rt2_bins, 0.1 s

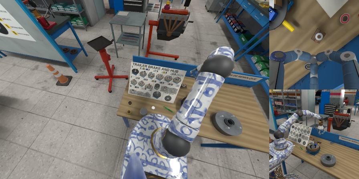R 607 -215 993, 3 3 -100, 96 27 4, 14, tips 0 -16 131, 12 7 131, -13 7 131. Base. Head 14 59. Camera 7 167 1598, 50 13 -85, 25 -97 0

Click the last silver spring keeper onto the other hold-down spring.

0 128 128 128 128 128 128 255 128 128 128 128 128 128 128 128 128 113 128 128 128 128
